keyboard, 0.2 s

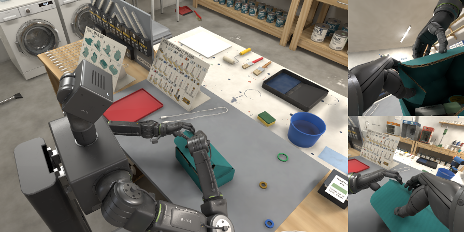R 73 900 778, -36 86 35, 63 -5 77, 56, tips 13 5 104, 18 73 105, 3 74 105, -10 74 102, -23 75 92. L 70 944 844, 80 53 -27, -59 76 -26, 40, tips 13 -12 104, 18 -65 105, 4 -65 105, -11 -66 102, -23 -68 92. Base. Camera 1089, 0 69 72, 100 0 0

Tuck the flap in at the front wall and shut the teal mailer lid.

R> f1 x1 L> x15 index 0 1 0 middle 0 0 1
